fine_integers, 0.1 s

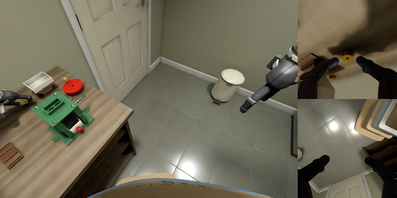R 271 -334 257, 0 0 -100, -35 94 0, 69, tips 0 -43 146, 0 42 147. L 546 549 33, 46 12 -88, -25 97 0, 33, tips 0 25 146, 0 -24 146. Base. Camera 90 -9 571, 59 -8 -80, -13 -99 0
27073,-33445,25655,5557,-30915,57,6873,0,-4291,14579,0,4242,14680,54565,54931,3257,-3397,26244,816,3333,0,2549,14610,0,-2444,14630,0,0,0

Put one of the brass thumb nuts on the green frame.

27034,-33429,25641,5554,-30909,45,6854,0,-4292,14574,0,4208,14679,55427,55112,1734,-3403,26211,826,3328,0,2521,14626,0,-2478,14639,-1,0,4
